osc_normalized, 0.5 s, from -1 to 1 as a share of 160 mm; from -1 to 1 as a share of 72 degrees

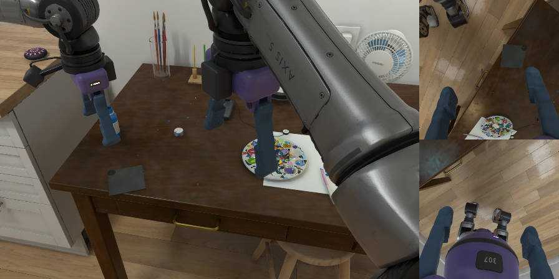R 439 76 343, 0 0 -100, 0 -100 0, 100. L 328 358 251, 0 0 -100, 0 100 0, 100. Camera 217 -199 628, 42 66 -62, 84 -55 -2

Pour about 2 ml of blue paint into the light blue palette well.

[0.000, 0.000, 0.000, 0.000, 0.000, 0.000, -1.00, 0.022, -0.012, -0.027, -0.021, -0.010, 0.050, -1.00]
